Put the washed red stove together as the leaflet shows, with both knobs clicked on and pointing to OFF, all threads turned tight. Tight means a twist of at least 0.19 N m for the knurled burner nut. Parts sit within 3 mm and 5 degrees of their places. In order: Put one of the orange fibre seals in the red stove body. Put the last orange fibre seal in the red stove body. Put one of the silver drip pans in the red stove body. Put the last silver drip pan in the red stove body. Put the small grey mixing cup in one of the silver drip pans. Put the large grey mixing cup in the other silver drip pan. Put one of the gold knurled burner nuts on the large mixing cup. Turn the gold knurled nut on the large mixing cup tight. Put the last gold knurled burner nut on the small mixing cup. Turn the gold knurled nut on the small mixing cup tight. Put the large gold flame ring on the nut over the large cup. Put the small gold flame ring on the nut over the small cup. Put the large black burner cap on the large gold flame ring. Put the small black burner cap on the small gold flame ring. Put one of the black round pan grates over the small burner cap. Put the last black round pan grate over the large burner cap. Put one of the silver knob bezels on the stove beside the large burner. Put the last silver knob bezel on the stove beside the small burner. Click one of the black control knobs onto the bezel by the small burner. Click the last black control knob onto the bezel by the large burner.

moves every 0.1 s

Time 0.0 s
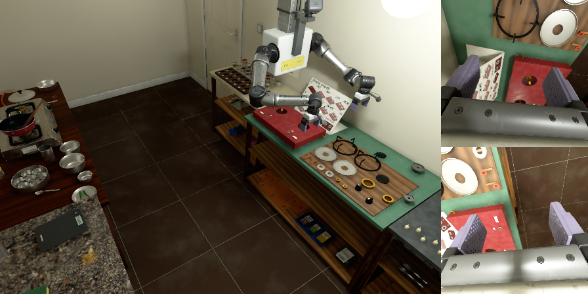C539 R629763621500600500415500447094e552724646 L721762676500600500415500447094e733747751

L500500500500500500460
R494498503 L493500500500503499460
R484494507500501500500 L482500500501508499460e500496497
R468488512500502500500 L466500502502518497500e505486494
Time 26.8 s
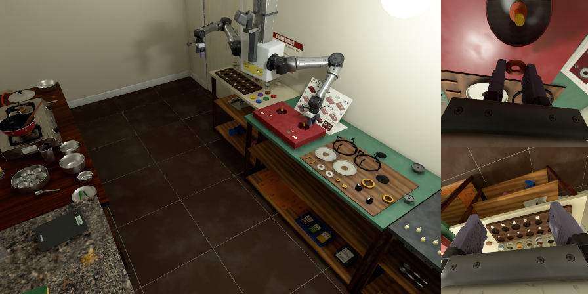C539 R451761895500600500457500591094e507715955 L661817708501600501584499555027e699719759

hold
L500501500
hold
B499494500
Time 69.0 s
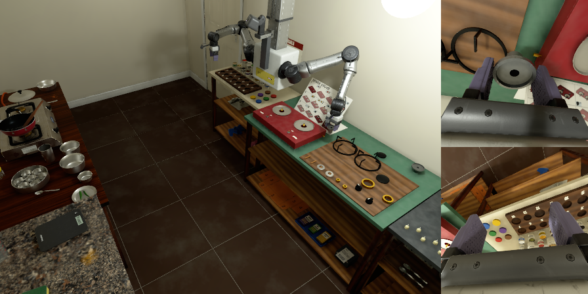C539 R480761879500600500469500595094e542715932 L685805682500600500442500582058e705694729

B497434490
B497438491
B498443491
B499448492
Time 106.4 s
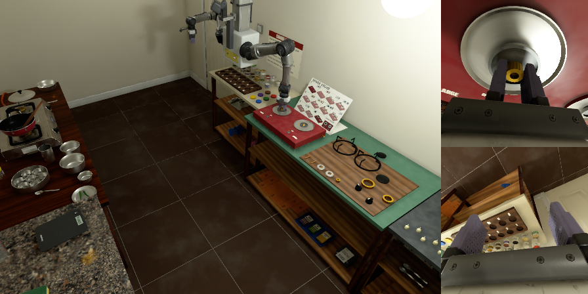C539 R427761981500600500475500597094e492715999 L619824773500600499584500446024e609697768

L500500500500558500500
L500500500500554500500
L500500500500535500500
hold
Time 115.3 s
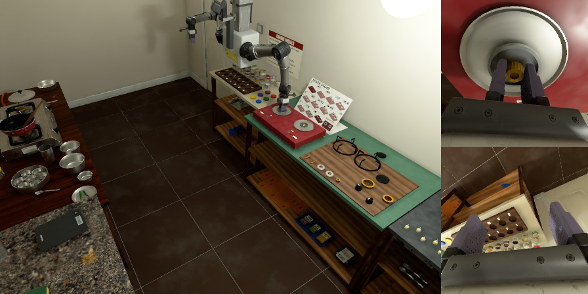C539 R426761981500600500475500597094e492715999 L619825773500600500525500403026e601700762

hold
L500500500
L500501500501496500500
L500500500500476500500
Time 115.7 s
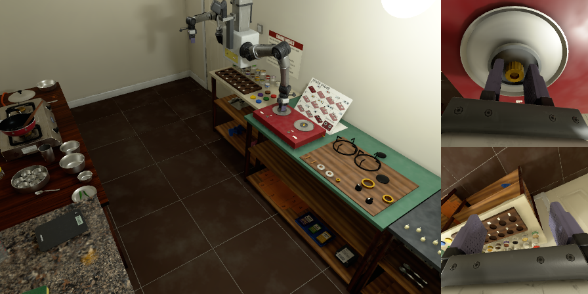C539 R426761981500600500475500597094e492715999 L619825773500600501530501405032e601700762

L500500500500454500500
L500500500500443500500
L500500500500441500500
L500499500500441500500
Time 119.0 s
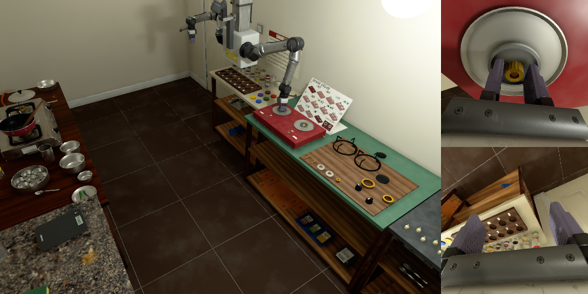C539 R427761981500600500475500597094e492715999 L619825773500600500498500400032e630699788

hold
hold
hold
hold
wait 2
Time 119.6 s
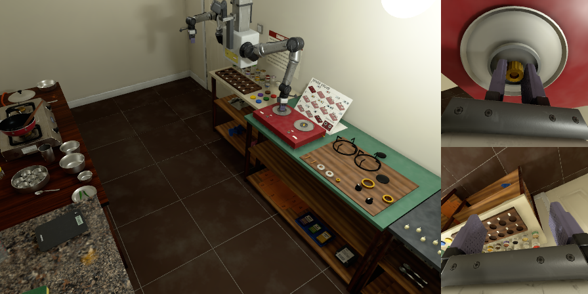C539 R426761981500600500475500597094e492715999 L619825773500600500497500400025e630699788

hold
hold
L500500500500504500495
L500500500500523500500
L500500500500544500500
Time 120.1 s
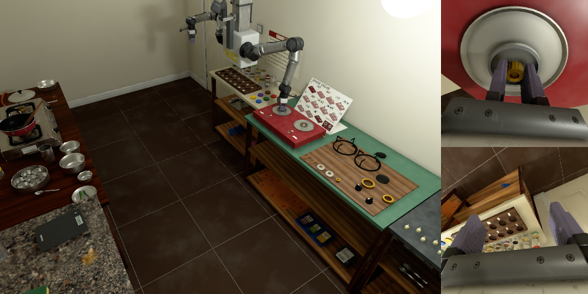C539 R427761981500600500475500597094e492715999 L619825773500600500484500401024e628698786

L500500500500555500500
L500500500500557500500
L500500500500556500500
L500500500500556500500
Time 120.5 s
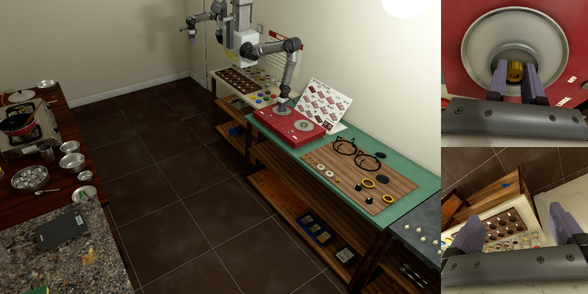C539 R426761981500600500475500597094e492715999 L619825773500600500418500443024e622697780

L500500500500556500500
L500500500500557500500
L500500500500557500500
L500500500500557500500
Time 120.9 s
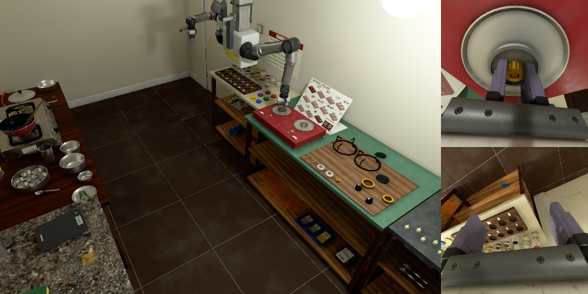C539 R427761981500600500475500597094e492715999 L619825773500600500402500522024e620697777

L500500500500556500500
L500500500500556500500
L500500500500557500500
L500500500500557500500
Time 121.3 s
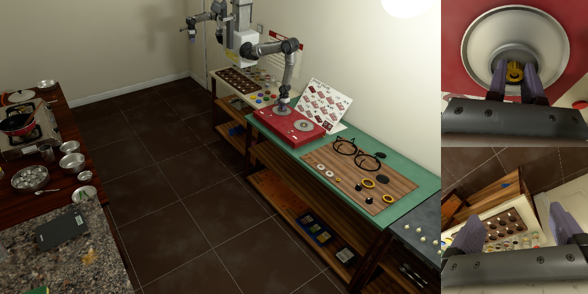C539 R426761981500600500475500597094e492715999 L619825773500600500450500587024e618697776

L500500500500556500500
L500500500500556500500
L500500500500557500500
L500500500500557500500
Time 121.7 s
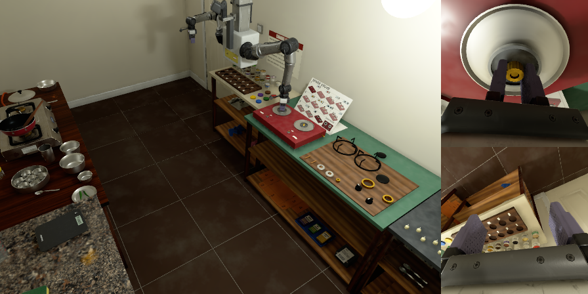C539 R427761981500600500475500597094e492715999 L619825773500600500530500595024e617697774

L500500500500557500500
L500500500500556500500
L500500500500556500500
L500500500500557500500e492500493
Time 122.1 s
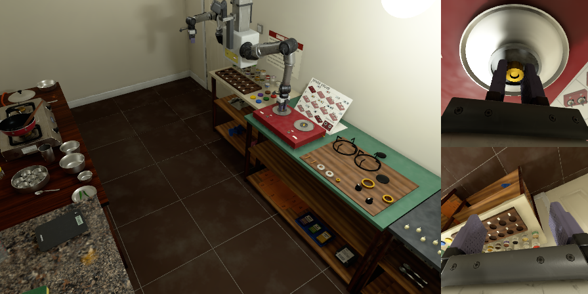C539 R426761981500600500475500597094e492715999 L619825773500600500590500543024e615697772

L500500500500557500500
L500500500500556500500
L500500500500556500500
L500500500500557500500
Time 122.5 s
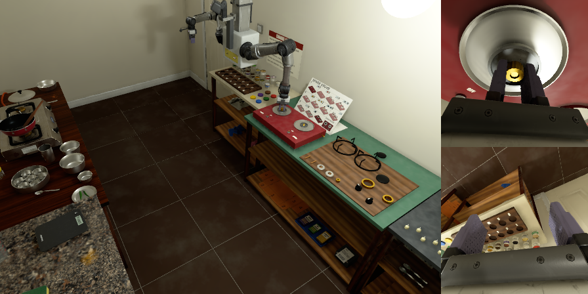C539 R426761981500600500475500597094e492715999 L619825773500600500593500462024e610698769

L500500500500557500500
L500500500500553500500
L500500500500533500500
L500500500500513500500
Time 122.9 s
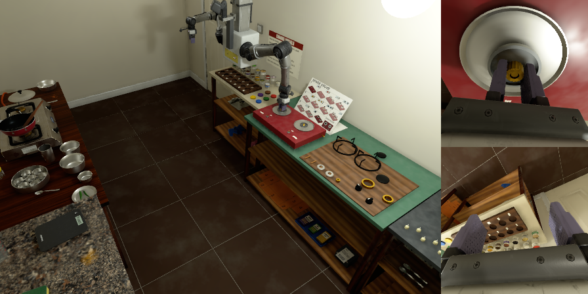C539 R426761981500600500475500597094e492715999 L619825773500600500547500412024e603699763

hold
hold
L501500500500499500510
L501500500500499500508
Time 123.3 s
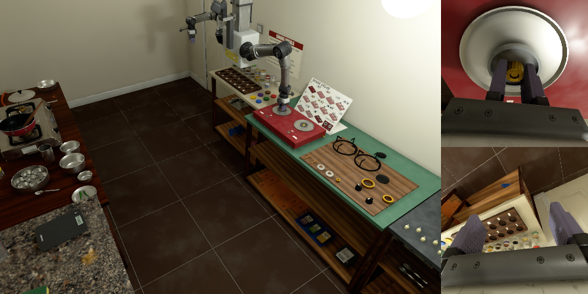C539 R426761981500600500475500597094e492715999 L619825773500600500545500411025e603699763

hold
L500500500
L499500500501497500500
L499500500501482500500
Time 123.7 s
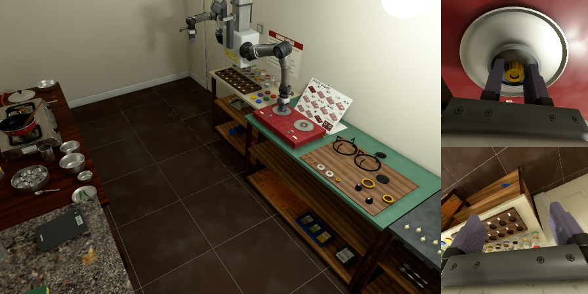C539 R426761981500600500475500597094e492715999 L619825773500600501549501413032e604699764

L500500500500466500500
L501500500500458499500
L500500500500456500500
L500500500500456500500
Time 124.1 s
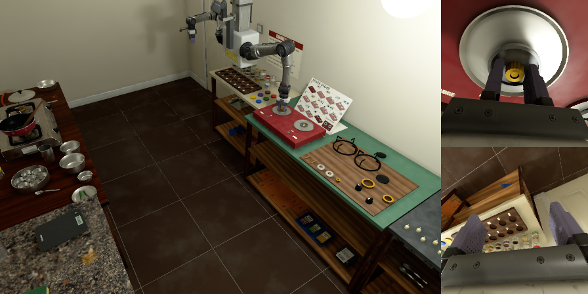C539 R426761981500600500475500597094e492715999 L619825773500600501586500449032e609698768

L501500500500459500500
L500500500500474500500
L499500500500490500500
hold
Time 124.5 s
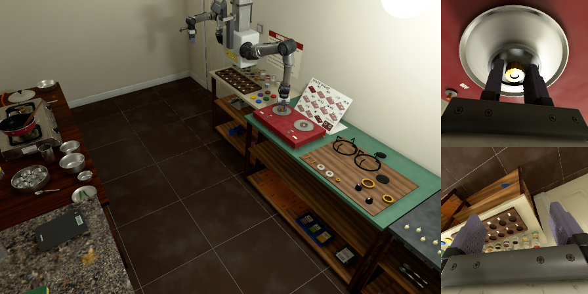C539 R426761981500600500475500597094e492715999 L619825773500600500599500487032e612697770

L500500500
L501500500500500500480
hold
L500500500
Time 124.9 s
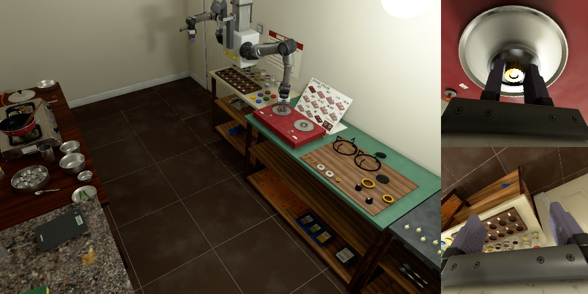C539 R426761981500600500475500597094e492715999 L619825773500600501599500487032e613697770

hold
hold
hold
L500500500500504500500
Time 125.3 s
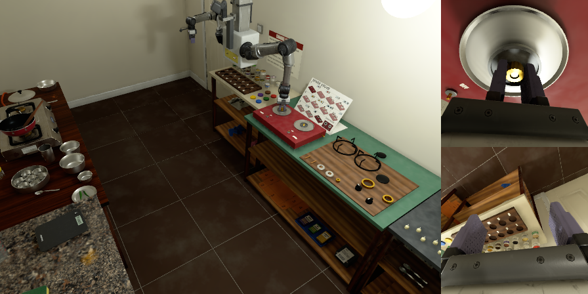C539 R426761981500600500475500597094e492715999 L619825773500600500599500487024e612697770

L500500500500523500500
L500500500500542500500
L500500500500543500500e484503487
L500500500500534500500
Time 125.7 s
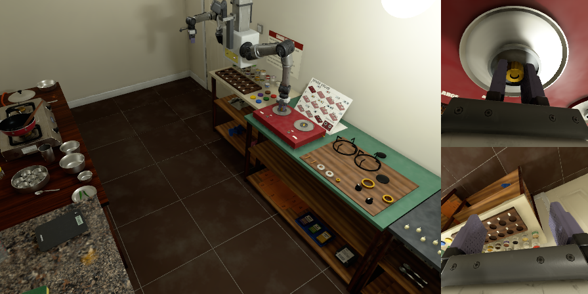C539 R426761981500600500475500597094e492715999 L619825773500600501579500439024e608698767

L500500500500528500500
L500500500500527500500
L500500500500527500500
L500500500499527500500
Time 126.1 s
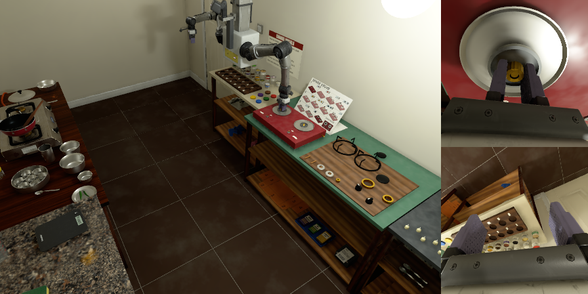C539 R426761981500600500475500597094e492715999 L619825773500600501554500416024e604699763

L500500500499528501500
L500500500500528501500
L500500500500527500500
L501500500500528500500
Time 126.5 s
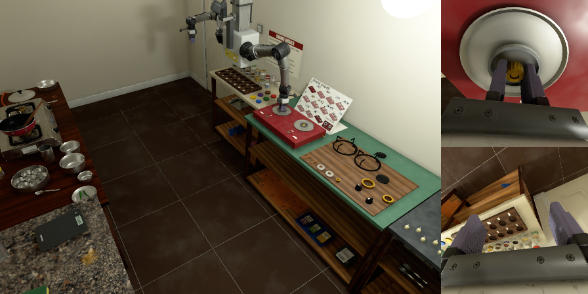C539 R426761981500600500475500597094e492715999 L619825773500600500513500401024e600700761

L500500500500499500500
hold
hold
hold
hold
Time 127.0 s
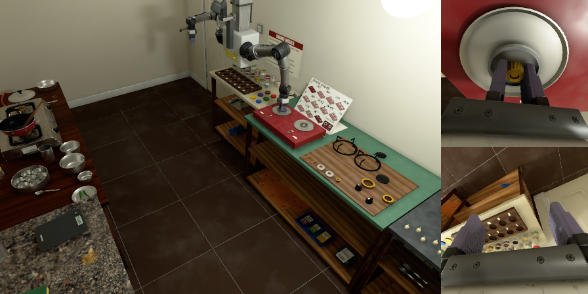C539 R426761981500600500475500597094e492715999 L619825773499600500518500402024e600700761

L500500500500509500500
L500500500500519500500
L500500500500526500500
L500500500500525500500
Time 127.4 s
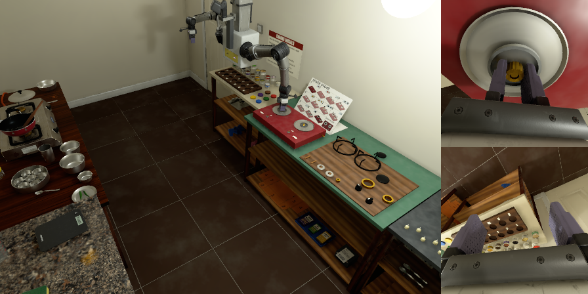C539 R426761981500600500475500597094e492715999 L619825773500600500497500400024e599701760

L500500500500516500500
hold
hold
L500500500500510500500
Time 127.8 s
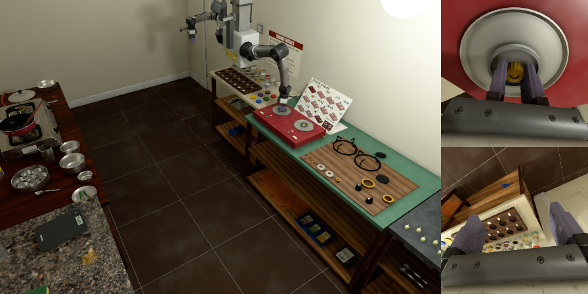C539 R427761981500600500475500597094e492715999 L619825773500600500483500401024e598701759

L500500500500519500500
L500500500500515500500
L500500500500507500500
hold
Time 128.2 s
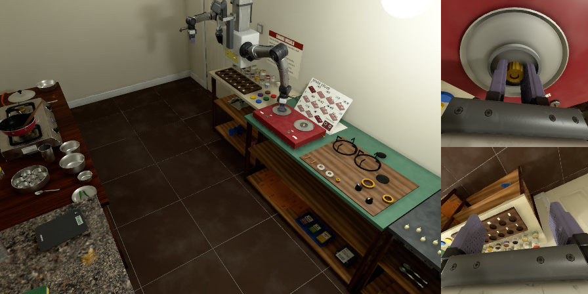C539 R426761981500600500475500597094e492715999 L619825773500600500467500406024e597702759

hold
L500500500500501500517
hold
hold
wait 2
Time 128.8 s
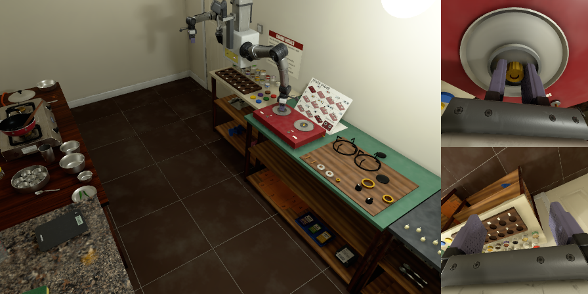C539 R426761981500600500475500597094e492715999 L619825773500600500467500406030e597702759

L500500500500501500500
hold
hold
L500498499
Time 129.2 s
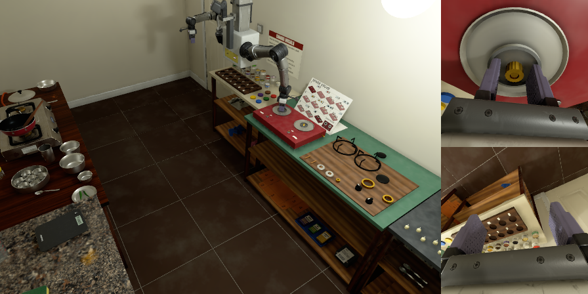C539 R426761981500600500475500597094e492715999 L619825773500600500466500406041e597702759

L501490498
L502482493
L508481475500501500500e488484502
L514485455500502500500e479495494
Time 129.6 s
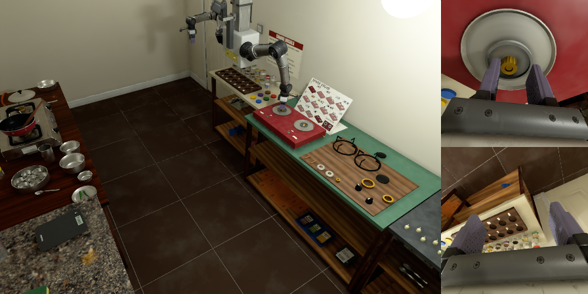C539 R427761981500600500475500597094e492715999 L621820768500600500465500406041e594696760

L517491443500504500500e475508487
L518496439500504500500
L518499439500504500500
L517499443500504500500
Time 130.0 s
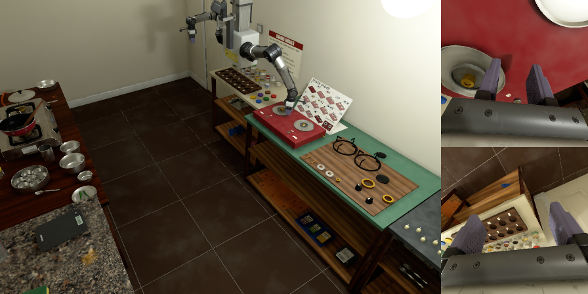C539 R426761981500600500475500597094e492715999 L627817747500600500461500408041e585702754

L514499454500503500500
L510500469
L505500484
hold
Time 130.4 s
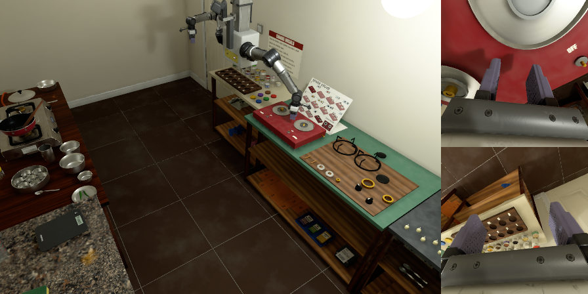C539 R427761981500600500475500597094e492715999 L633817729500600501457500410041e584709751

hold
hold
B500502500
B500507499
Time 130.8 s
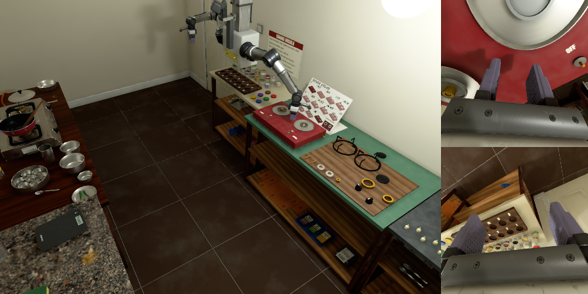C539 R427761981500600500475500597094e492715999 L633817729500600500457500409041e584709751

B500514498
L501499498 B500522496
B499530495
B499537494
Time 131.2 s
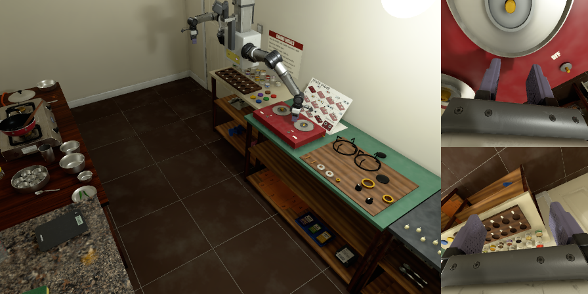C539 R432761975500600500476500597094e498715999 L635817721499600500457500410041e587709744

B499544493
B499550492
B499556491
B498561490
